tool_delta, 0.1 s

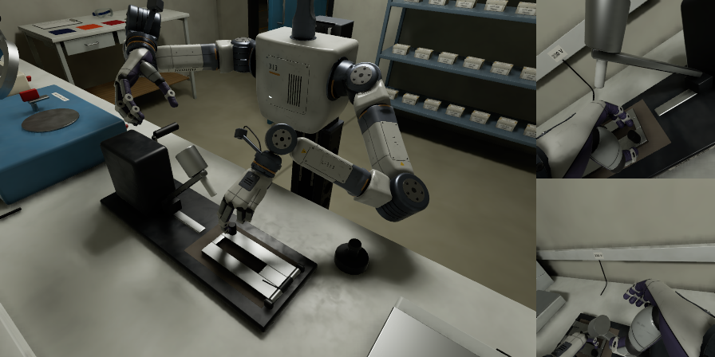R -233 295 636, 56 70 -44, -62 0 -78, 70, tips 15 4 124, 21 90 126, 4 89 126, -12 90 121, -27 90 109. L -71 550 566, -14 99 0, 61 9 78, 39, tips 16 -21 124, 28 -71 125, 7 -80 126, -10 -40 58, -22 -40 53. Camera 625, 1 60 80, 100 -1 0

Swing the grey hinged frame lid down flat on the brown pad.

R500500501500500500501t500500500i500500500m500500500r500500500l500501500 L481514455500507500524t500512500i496481498m500496499r500500504l500500503
